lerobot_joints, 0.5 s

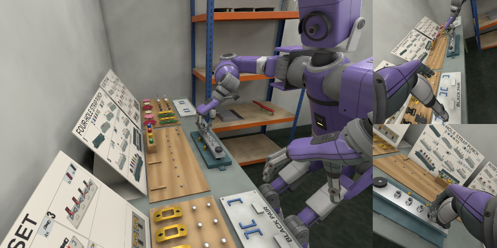R joints 119 64 -98 137 -135 75 -100, 458 -179 71, 1 0 -100, 100 1 1, 7, tips 15 36 124, 24 58 125, 6 59 125, -10 43 56. L joints 14 86 34 117 111 -73 -28, 411 315 186, 0 -1 -100, -59 81 -1, 96, tips 15 12 123, 21 -106 124, 4 -106 125, -13 -107 122. Torso joints 353. Base. Camera 696 554 478, -18 -88 -45, -98 21 -3
{"right_j1.pos": 119.4, "right_j2.pos": 63.9, "right_j3.pos": -97.5, "right_j4.pos": 136.7, "right_j5.pos": -134.7, "right_j6.pos": 75.0, "right_j7.pos": -100.5, "right_grip.pos": 7, "right_thumb_x.pos": 14.9, "right_thumb_y.pos": 36.2, "right_thumb_z.pos": 123.8, "right_index_x.pos": 23.7, "right_index_y.pos": 57.7, "right_index_z.pos": 125.3, "right_middle_x.pos": 6.4, "right_middle_y.pos": 58.5, "right_middle_z.pos": 124.6, "right_ring_x.pos": -9.8, "right_ring_y.pos": 42.7, "right_ring_z.pos": 56.2, "left_j1.pos": 13.8, "left_j2.pos": 86.1, "left_j3.pos": 34.3, "left_j4.pos": 117.3, "left_j5.pos": 111.5, "left_j6.pos": -72.9, "left_j7.pos": -27.8, "left_grip.pos": 100, "left_thumb_x.pos": 15.0, "left_thumb_y.pos": 12.0, "left_thumb_z.pos": 123.1, "left_index_x.pos": 21.1, "left_index_y.pos": -105.7, "left_index_z.pos": 124.2, "left_middle_x.pos": 4.0, "left_middle_y.pos": -106.2, "left_middle_z.pos": 125.3, "left_ring_x.pos": -12.6, "left_ring_y.pos": -106.9, "left_ring_z.pos": 121.5, "t1.pos": 352.5, "forward.pos": 0.0, "left.pos": 0.0, "turn_left.pos": 0.0}

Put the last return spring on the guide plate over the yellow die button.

{"right_j1.pos": 117.3, "right_j2.pos": 65.9, "right_j3.pos": -98.0, "right_j4.pos": 138.1, "right_j5.pos": -139.3, "right_j6.pos": 72.2, "right_j7.pos": -98.7, "right_grip.pos": 0, "right_thumb_x.pos": 16.7, "right_thumb_y.pos": 45.1, "right_thumb_z.pos": 121.1, "right_index_x.pos": 22.7, "right_index_y.pos": 53.2, "right_index_z.pos": 124.2, "right_middle_x.pos": 6.2, "right_middle_y.pos": 53.9, "right_middle_z.pos": 122.7, "right_ring_x.pos": -9.8, "right_ring_y.pos": 42.3, "right_ring_z.pos": 56.3, "left_j1.pos": 13.8, "left_j2.pos": 86.1, "left_j3.pos": 34.4, "left_j4.pos": 117.4, "left_j5.pos": 111.4, "left_j6.pos": -72.9, "left_j7.pos": -27.8, "left_grip.pos": 100, "left_thumb_x.pos": 15.0, "left_thumb_y.pos": 12.0, "left_thumb_z.pos": 123.1, "left_index_x.pos": 21.1, "left_index_y.pos": -105.7, "left_index_z.pos": 124.2, "left_middle_x.pos": 4.0, "left_middle_y.pos": -106.2, "left_middle_z.pos": 125.3, "left_ring_x.pos": -12.6, "left_ring_y.pos": -106.9, "left_ring_z.pos": 121.5, "t1.pos": 352.5, "forward.pos": -0.2, "left.pos": 0.0, "turn_left.pos": 0.0}
